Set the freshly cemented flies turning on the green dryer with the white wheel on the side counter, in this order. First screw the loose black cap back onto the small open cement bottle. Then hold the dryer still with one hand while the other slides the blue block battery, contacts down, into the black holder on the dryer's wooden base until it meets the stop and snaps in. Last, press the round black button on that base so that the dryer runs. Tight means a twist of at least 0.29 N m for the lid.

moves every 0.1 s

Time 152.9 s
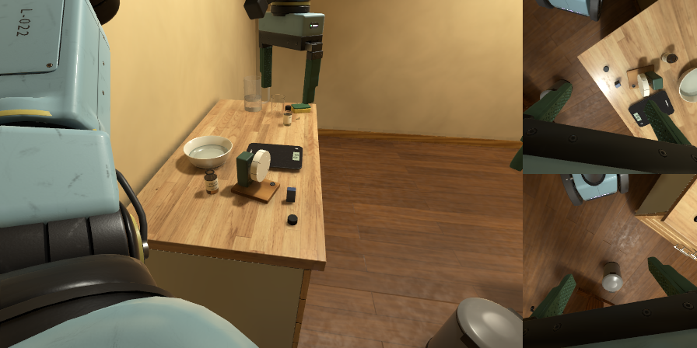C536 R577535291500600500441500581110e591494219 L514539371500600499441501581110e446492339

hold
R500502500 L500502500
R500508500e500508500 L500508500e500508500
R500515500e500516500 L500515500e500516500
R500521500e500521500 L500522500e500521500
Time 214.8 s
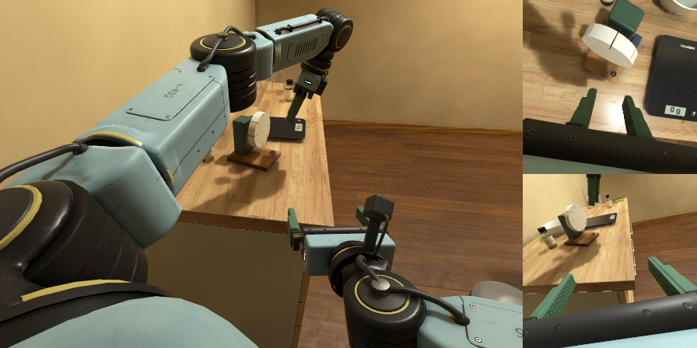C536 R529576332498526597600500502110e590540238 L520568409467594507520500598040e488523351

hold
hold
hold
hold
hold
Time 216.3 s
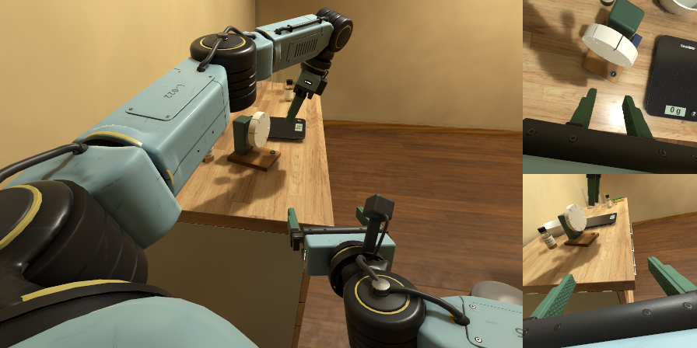C536 R530576332498526597600500502110e590540238 L520568409467594507520500598040e488523351

hold
hold
hold
hold
hold
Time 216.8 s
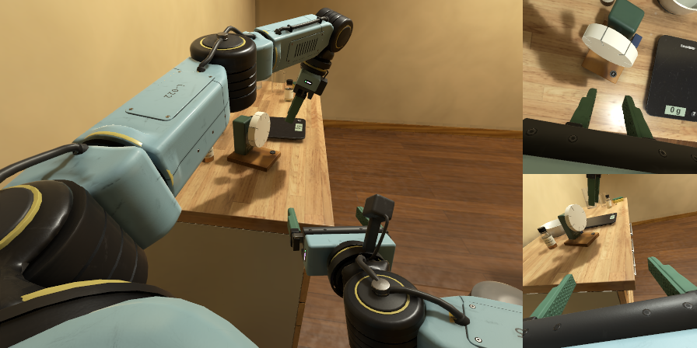C536 R529576332498526597600500502110e590540238 L520568409467594507520500598040e488523351

hold
hold
hold
hold
hold
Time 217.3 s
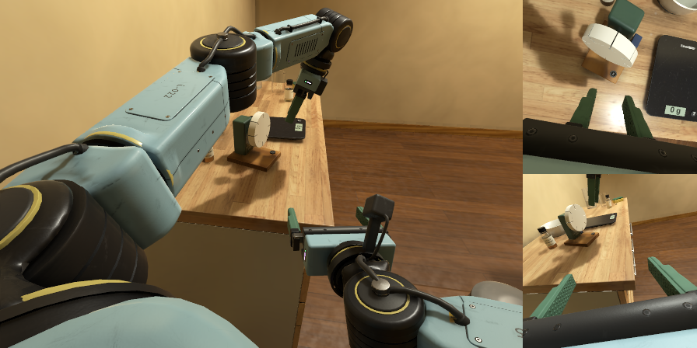C536 R529576332498526597600500502110e590540238 L520568409467594507520500598040e488523351

hold
hold
hold
hold
hold
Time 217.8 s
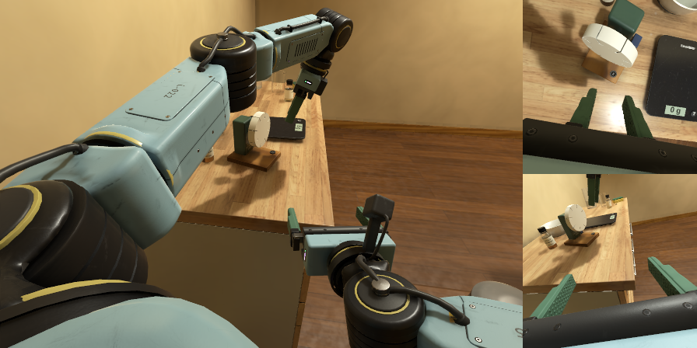C536 R530576332498526597600500502110e590540238 L520568409467594507520500598040e488523351

hold
hold
hold
hold
hold
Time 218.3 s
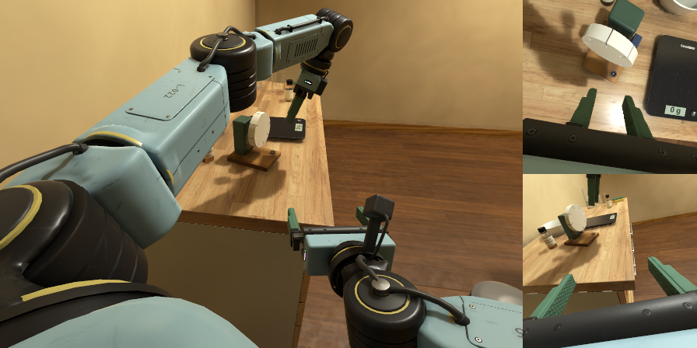C536 R530576332498526597600500502110e590540238 L520568409467594507520500598040e488523351

hold
hold
hold
hold
hold
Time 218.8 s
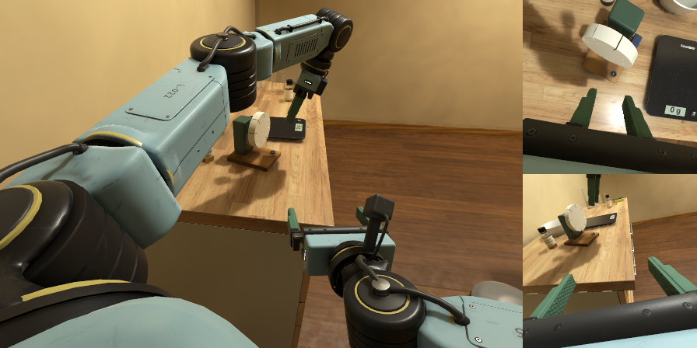C536 R530576332498526597600500502110e590540238 L520568409467594507520500598040e488523351

hold
hold
hold
hold
hold
